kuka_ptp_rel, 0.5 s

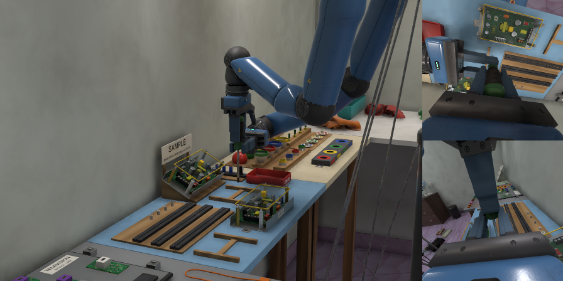R joints -8 12 54 88 -87 66, 442 58 181, -9 99 -6, 100 9 0, 26. L joints -23 8 105 0 -113 29, 444 61 216, 0 0 -100, -10 100 0, 31. Torso joints 840. Base. Camera -392 1637 650, 49 -84 -24, -86 -50 -1

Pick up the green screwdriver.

R: PTP_REL {A1 0.01, A2 -0.20, A3 0.34, A4 0.12, A5 0.19, A6 0.17}
R: GRIP(43.5)
L: GRIP(0.0)
